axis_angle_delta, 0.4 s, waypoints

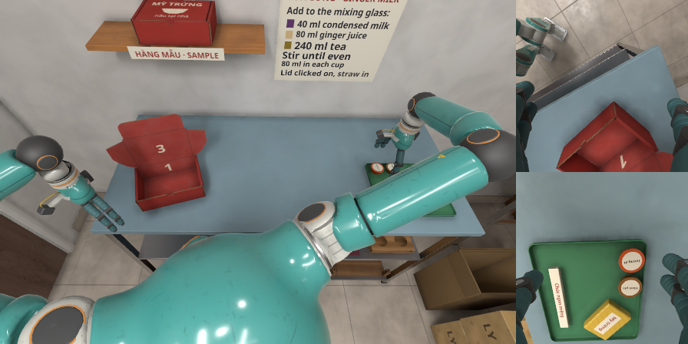R 251 -676 152, 1 0 -100, 92 -39 1, 118, tips 0 -68 145, 12 67 147, -12 67 147. L 394 231 205, -1 0 -100, 84 54 -1, 126, tips 0 75 146, 12 -74 146, -12 -74 147. Base. Camera -79 -18 833, 54 -26 -80, -41 -91 2

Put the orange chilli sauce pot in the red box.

right position: -1.5 -3.4 -0.9; rotation: -0.27 0.05 -0.96 1.5; gripper: 11.9; thumb: 0.0 0.0 0.0; index: 0.0 0.1 0.0; middle: 0.0 0.0 0.0
left position: 0.0 0.0 0.0; thumb: 0.0 0.0 0.0; index: 0.0 0.0 0.0; middle: 0.0 0.0 -0.1
base: 0.0 0.0 0.0
